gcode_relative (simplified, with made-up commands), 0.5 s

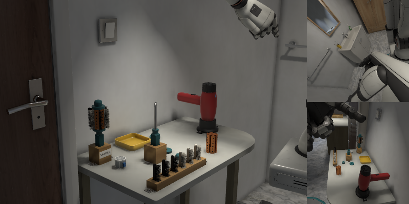R 377 -248 451, 28 -85 -45, -91 -9 -40, 97, tips 21 -16 175, 22 143 178, 8 62 106, -14 57 94, -30 55 85. Camera -81 1274 546, 52 -82 -26, -85 -53 0

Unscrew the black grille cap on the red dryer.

G91 G1 X5.4 Y3.0 Z-5.0 A1.8 B-0.3 C-1.0 S84.9
M100 (thumb) 0.2 10.7 0.9
M100 (index) -0.1 -15.2 2.0
